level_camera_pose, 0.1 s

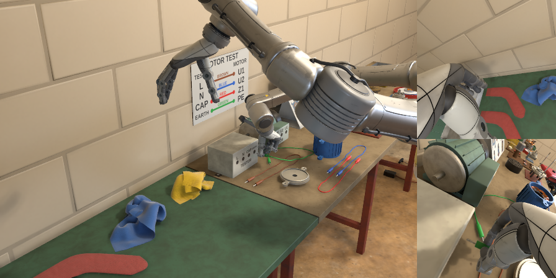R 209 774 1545, -16 99 3, 67 9 74, 0, tips 18 42 122, 19 62 123, 7 49 68, -11 46 60. L -51 321 965, 0 100 0, 100 0 -7, 104, tips 9 10 133, 25 -112 135, 6 -113 135, -11 -113 131. Camera 833, -1 41 91, 100 2 0
R552693636484599503567509574000t500500500i500500500m500500500r500500500 L487580491500600500600500493104t500500500i500500500m500500500r500500500

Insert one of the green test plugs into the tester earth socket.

R551693637483598504568509572000t504532481i507469478
